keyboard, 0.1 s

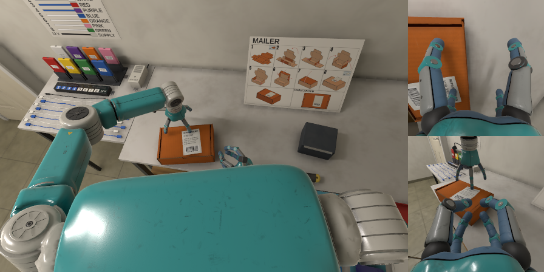R -19 743 328, -64 18 75, 62 69 36, 24, tips 0 -19 123, 19 0 123, 0 19 123, -19 0 123. L -214 797 519, -13 98 14, -70 -19 69, 126, tips 0 73 123, 73 0 123, 0 -71 123, -73 0 123. Base. Camera 1653, -11 87 48, 99 13 0

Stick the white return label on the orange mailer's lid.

L> s5 x2
